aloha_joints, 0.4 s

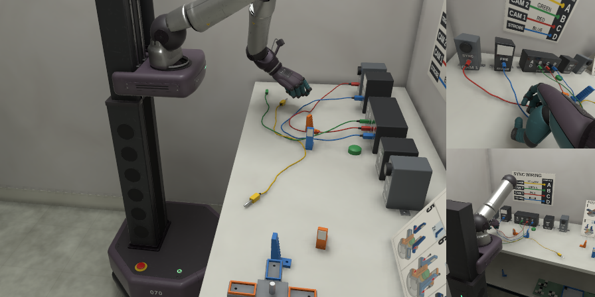R joints 9 62 46 123 45 -68 -9, 490 185 51, 28 29 -92, 85 -53 10, 15, tips 17 26 106, 17 68 108, 6 44 74, -10 41 66, -21 39 59. Torso joints 716. Base. Camera 478 -1340 718, -16 85 -51, 99 17 -3
[0.152, 1.087, 0.799, 2.143, 0.786, -1.181, -0.160, 0.15, 0.017, 0.026, 0.106, 0.017, 0.068, 0.108, 0.006, 0.044, 0.074, -0.010, 0.041, 0.066, -0.021, 0.039, 0.059, 0.716, 0.000, 0.000, 0.000]

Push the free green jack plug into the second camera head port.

[0.125, 1.100, 0.812, 2.251, 0.606, -1.079, -0.224, 0.15, 0.017, 0.026, 0.106, 0.017, 0.068, 0.108, 0.006, 0.044, 0.073, -0.010, 0.041, 0.066, -0.021, 0.039, 0.059, 0.716, 0.000, 0.000, 0.000]
